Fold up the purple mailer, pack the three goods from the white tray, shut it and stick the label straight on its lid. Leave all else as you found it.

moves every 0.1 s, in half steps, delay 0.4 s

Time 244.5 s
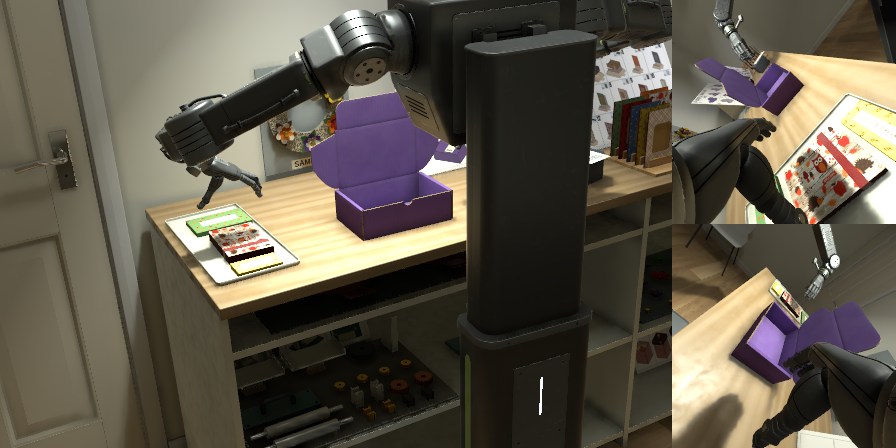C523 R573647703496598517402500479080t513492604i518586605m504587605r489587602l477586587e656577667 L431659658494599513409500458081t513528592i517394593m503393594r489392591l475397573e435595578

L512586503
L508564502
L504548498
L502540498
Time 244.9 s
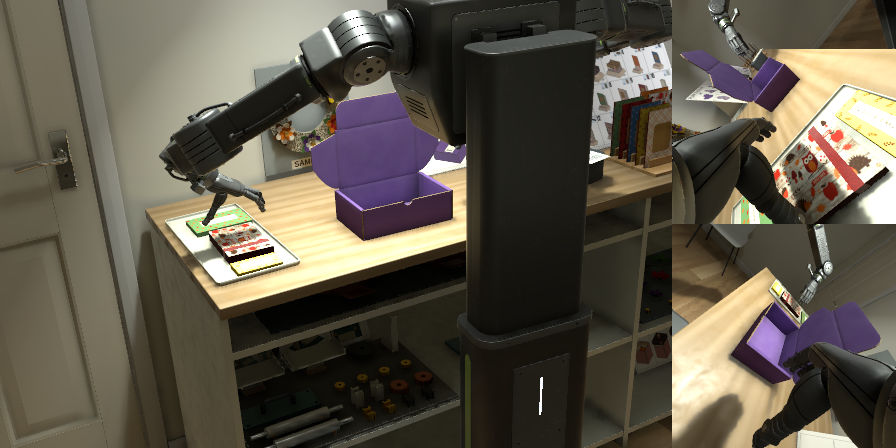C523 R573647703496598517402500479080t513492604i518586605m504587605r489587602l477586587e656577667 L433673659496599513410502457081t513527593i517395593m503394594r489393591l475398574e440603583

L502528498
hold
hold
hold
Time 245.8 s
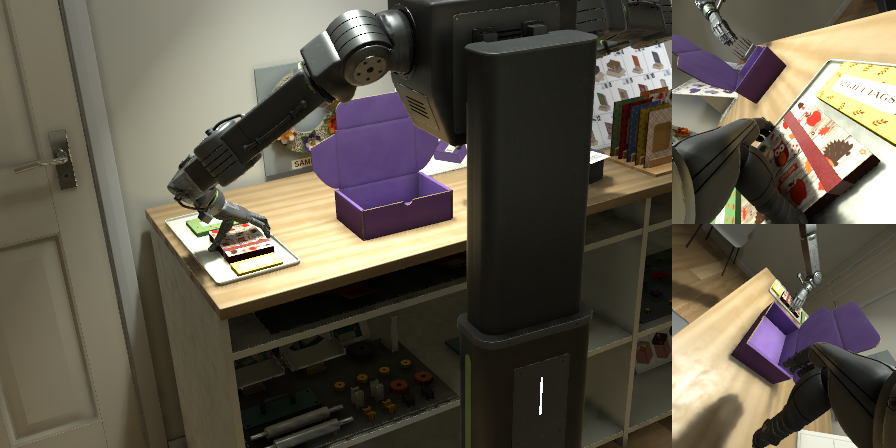C523 R573647703496598517402500479080t513492604i518586605m504587605r489587602l477586587e656577667 L433685659496599513410502457081t512528592i517395593m503394594r489393592l475398574e445608589

Lm500505503r500506504l500504504
Li501500500m500505503r500506503l500504504
Lm500506503r500501500l500505504
Li500500499m500505503
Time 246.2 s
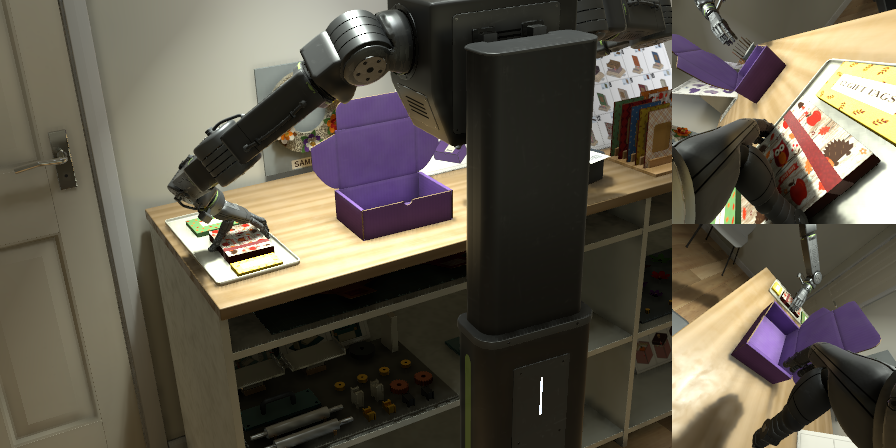C523 R573647703496598517402500479080t513492604i518586605m504587605r489587602l477586587e656577667 L433685659495599513410502457081t513528592i517398596m503399598r489400596l476402578e445608589

Lt500496503i500505503m500501500r500502501
Lt500494504i500506503r500502501
hold
Lt499498501m500502500r500503501
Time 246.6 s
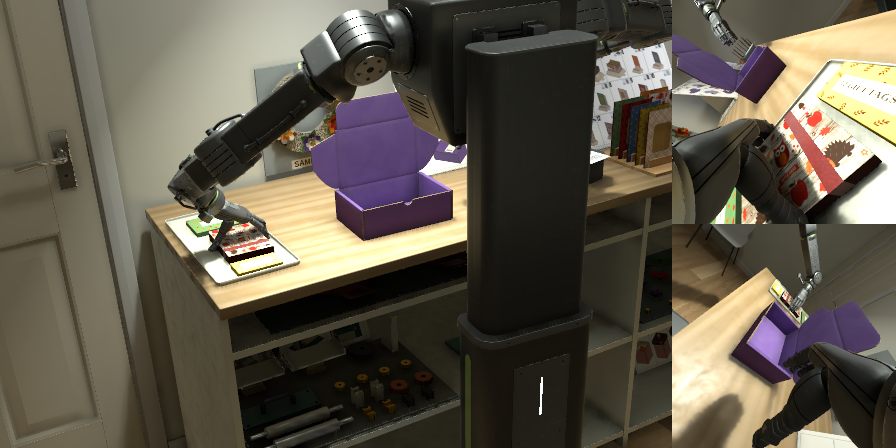C523 R573647703496598517402500479080t513492604i518586605m504587605r489587602l477586587e656577667 L434685659496599513410502457081t513528592i518398597m503404602r489403598l476408583e445608589

L500498498r500504501
L500492498t499501499m500503500
L500482498
L500470498t499497501i500506503m500505502r500502501l500502501
L500452496t500496502
L502436496t501496503i500505503m500504502r500499500e475466475
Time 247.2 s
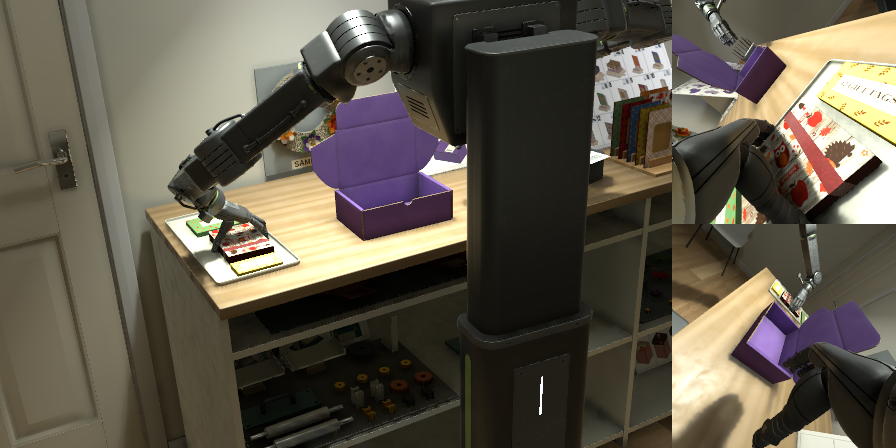C523 R573647703496598517402500479080t513492604i518586605m504587605r489587602l477586587e656577667 L434685659496599513410502457081t513524595i518401598m503404601r489404599l476410584e445608589

L502416498t501492504i500505502r500500501l500501501
L502406498t501490504i500506502m500503501r500501500l500502501
L502428498t500503499i500497500m500499501r500502501l500500501
L502462498500500498500t500499502i500498501m500502502r500505502l500502501
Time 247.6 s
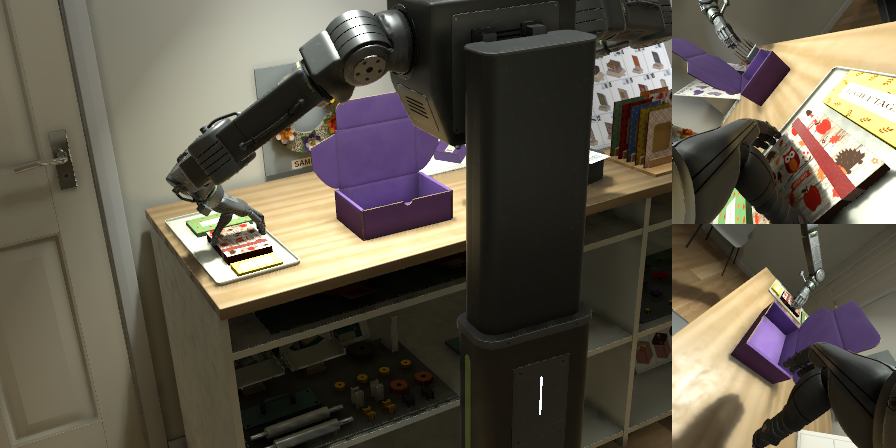C523 R573647703496598517402500479080t513492604i518586605m504587605r489587602l477586587e656577667 L433678659496599513410502457081t512520597i518407601m503408603r489406599l477412585e442605585

Lt500499502i500500501m500503501r500503502l500501501
Lt500496502i500507503m500505501r500504502
Lt500493503m500505500r500504501
Lt500493502m500505500r500506500l500502501
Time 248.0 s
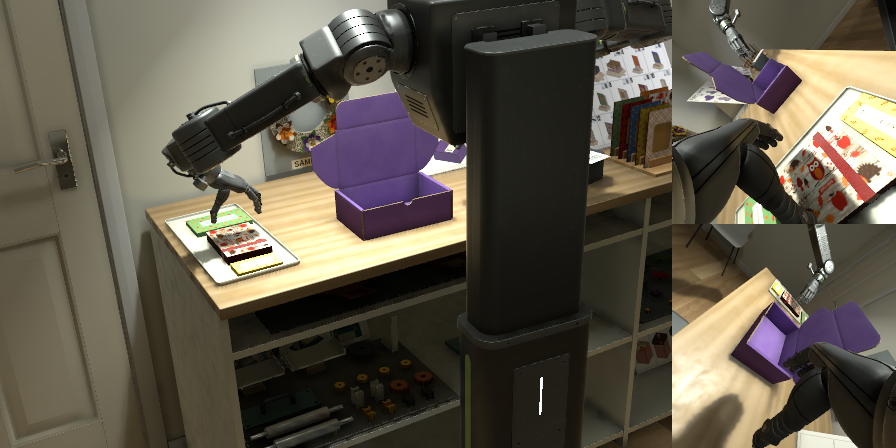C523 R573647703496598517402500479080t513492604i518586605m504587605r489587602l477586587e656577667 L434666659496599513410502457081t513517600i518407602m503409605r490408600l477412586e438599581

Lt500495502i500505501m500505500l500503502
Lt500497501i500504500m500505500r500505500
Lt500493501i500503500m500505500r500505500l500501500
Li500503500m500505500r500505500l500504502
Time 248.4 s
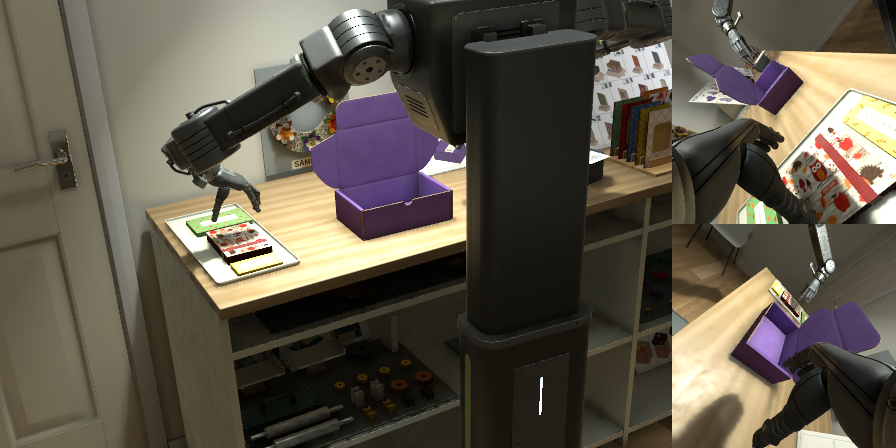C523 R573647703496598517402500479080t513492604i518586605m504587605r489587602l477586587e656577667 L434666659496599513410503457081t513510603i518413605m503416605r490413602l477414587e438599581

Li500504500m500505500r500505500l500505502
Lt500497500i500504500m500505500r500505500l500505502
Lt500497500i500503500m500505500r500505500
Lt500497500i500504500m500505500r500505500l500506501
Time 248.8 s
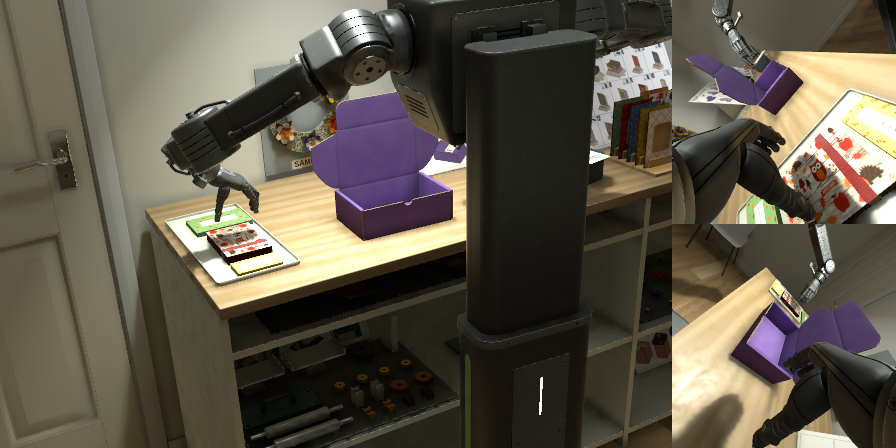C523 R573647703496598517402500479080t513492604i518586605m504587605r489587602l477586587e656577667 L434666659496599513410503457070t513503605i518418606m504422605r490420602l477419589e438599581

Lt500497500m500505500r500505500l500507501
Lt500497500i500504500m500505500r500505500l500506500
Li500504500m500505500r500505500l500505500
Lt500497500m500505500r500505500l500505500
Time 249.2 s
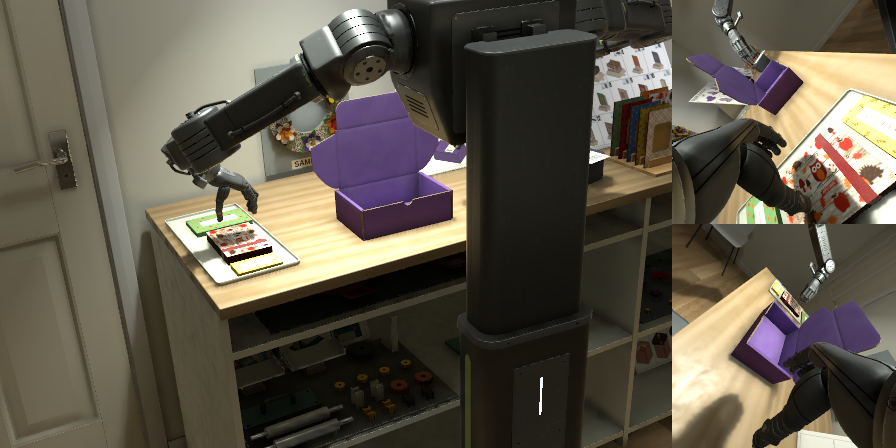C523 R573647703496598517402500479080t513492604i518586605m504587605r489587602l477586587e656577667 L434666659496599513410503457061t513499605i517423606m504428605r490426602l477425591e438599581

Li500504500m500505500r500505500l499505500
Lt500497500i500504500m500505500r500505500l499505500
Li500504500m500505500r500505500l500505500
Lt500497500i500504500m500505500r500505500l500506500
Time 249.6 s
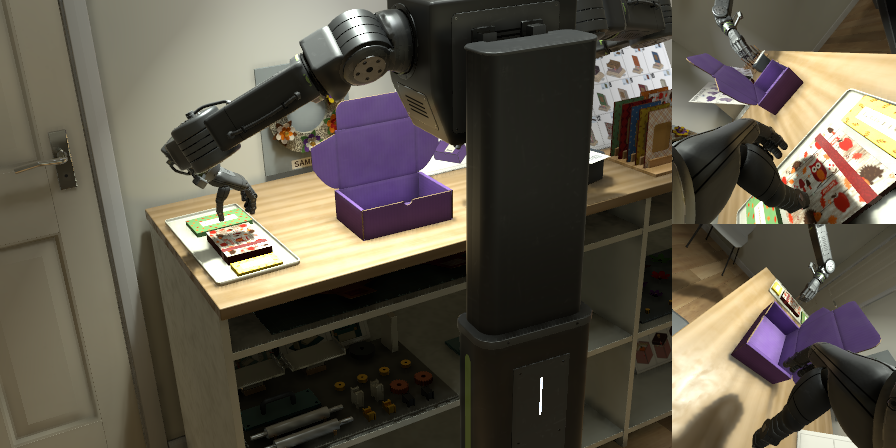C523 R573647703496598517402500479080t513492604i518586605m504587605r489587602l477586587e656577667 L434666659496599513410503457052t513496605i517428606m504434605r490432602l477432592e438599581

Lt500497500i500505500m500505500r500505500l500505500
Lt500496500i500505500m500505500r500505500l500505500
Lt500496500i500506500m500505500r500505500l500505500
Lt500495500i500506500m500505500r500505500l500505500
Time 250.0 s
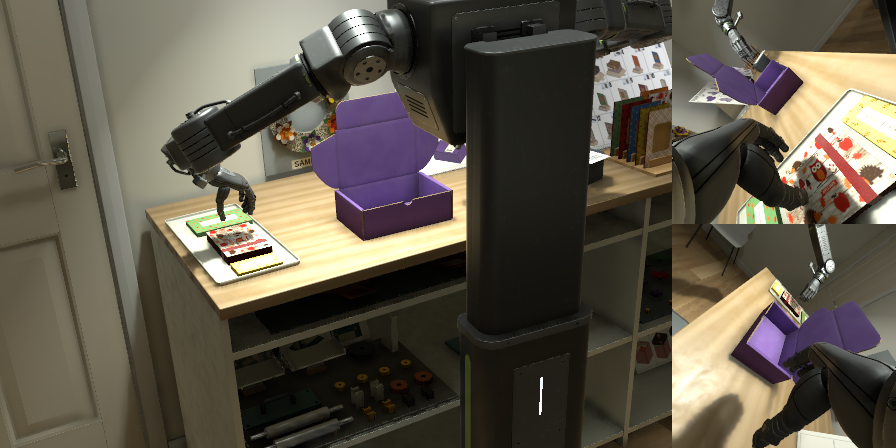C523 R573647703496598517402500479080t513492604i518586605m504587605r489587602l477586587e656577667 L434666659496599513410503457044t513493605i517433606m504440605r490438602l477439592e438599581

Lt500494500i500506500m500505500r500505500l500505500
Lt500493500i500506500m500505500r500505500l500505500
Lt499493500i500506500m500505500r500505500l500505500
Lt499493500i500506500m500505500r500505500l500505500
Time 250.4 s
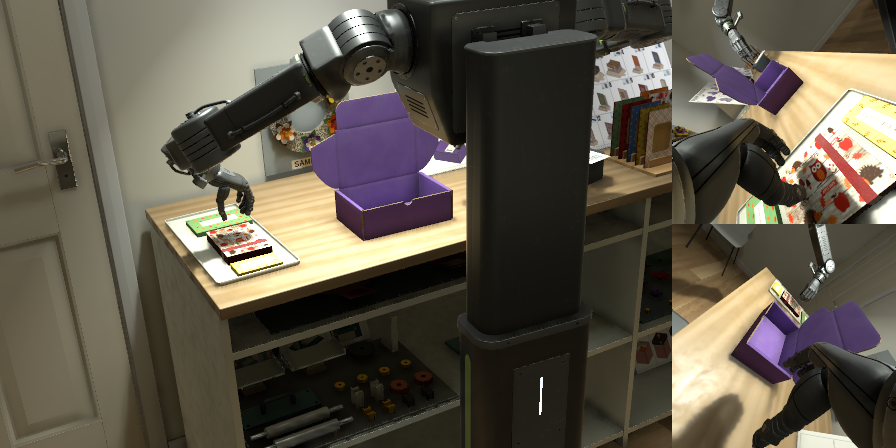C523 R573647703496598517402500479080t513492604i518586605m504587605r489587602l477586587e656577667 L434666659496599513410503457033t513488605i517440606m504446605r490444602l477445592e438599581

Lt500493500i500507500m500505500r500505500l500505500
Lt500492500i500507500m500505500r500505500l500505500
Lt500492500i500507500m500504500r500505500
Lt500493499i500507499r500505500
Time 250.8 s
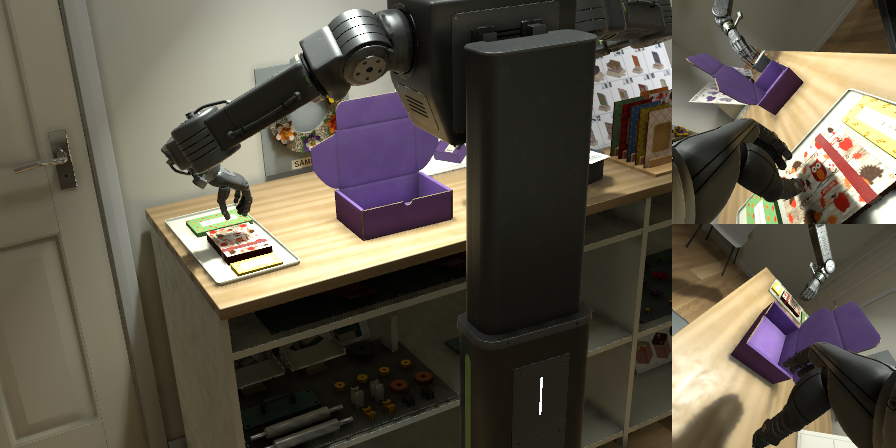C523 R573647703496598517402500479080t513492604i518586605m504587605r489587602l477586587e656577667 L434666659496599513410503457018t512480605i517447606m504452606r490450602l477451592e438599581

L502500498t500498500i501500500m500493500r500494500l500494500
L500510498t500506499i500489499m500486500r500489500l500486500
L500522498t500513500i500486500m500481500r500485500l500483500
L498532496t500517500i500482500m500482500r500485500l500481500
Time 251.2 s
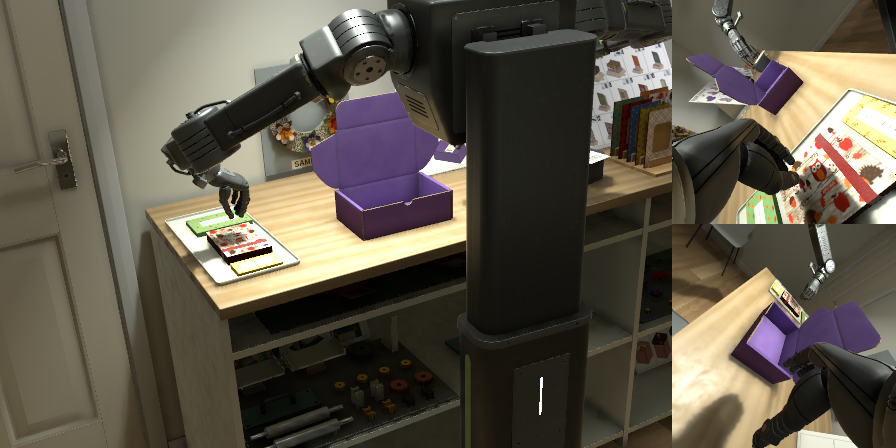C523 R573647703496598517402500479080t513492604i518586605m504587605r489587602l477586587e656577667 L434666659496599513410503457003t513472605i517455606m504457606r490456602l477456592e438599581

L498534496t500518500i500480500m500485500r500484500l499481500
L498534496500498500500t500518500i500479500m500482500r500481500l500482498
L498534498t500518500i500480500m500481500r500484500l500485496
L498534498t500518498i500484499m500481499r500479500l501490496
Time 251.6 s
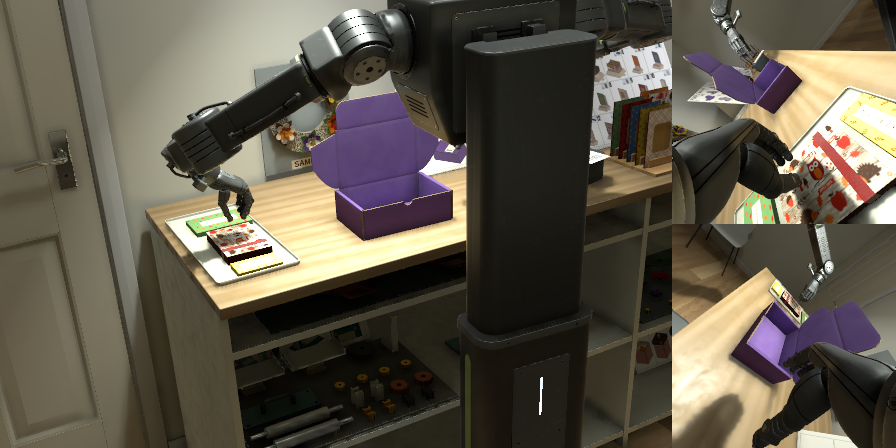C523 R573647703496598517402500479080t513492604i518586605m504587605r489587602l477586587e656577667 L433669659497599513410503457028t513482605i518442605m504439606r490442602l477438592e439600582

L498534498t500518495i500483495m500482496r500481497l501489494
L500536498t500517493i500483492m500482493r500482494l500487492
L500540498t500518491i500484491m500483491r500482490l498482486
L502542498t498513492i500487491m500488492
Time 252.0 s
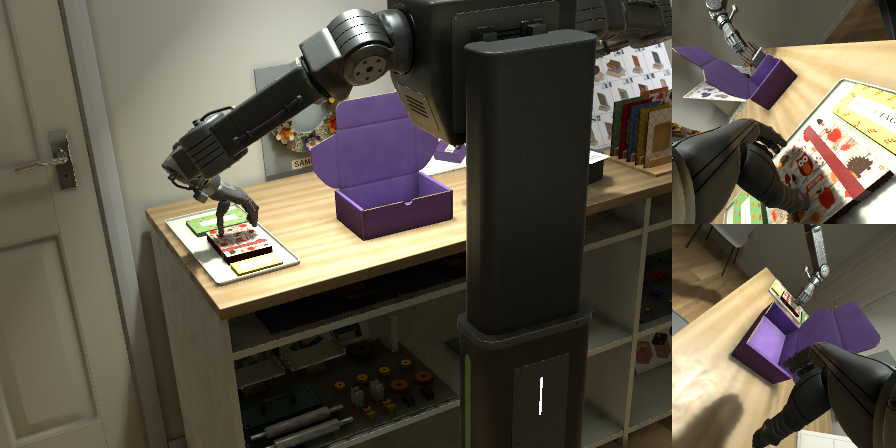C523 R573647703496598517402500479080t513492604i518586605m504587605r489587602l477586587e656577667 L433675659497599513410503456075t512504605i518417606m504417606r490420603l477418589e441603584

L500538498r500491494
L502526498t500503497
Lm500499499
hold
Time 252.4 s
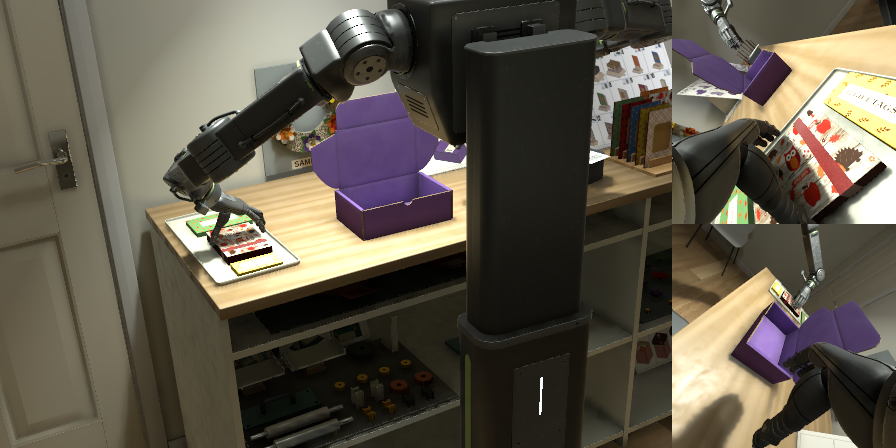C523 R573647703496598517402500479080t513492604i518586605m504587605r489587602l477586587e656577667 L432682659497599513410503456081t512525596i518398596m503396597r490397594l476401577e443607587

Lt502500499
hold
hold
Lt501500500i500504504m500505504r500506504l501505505
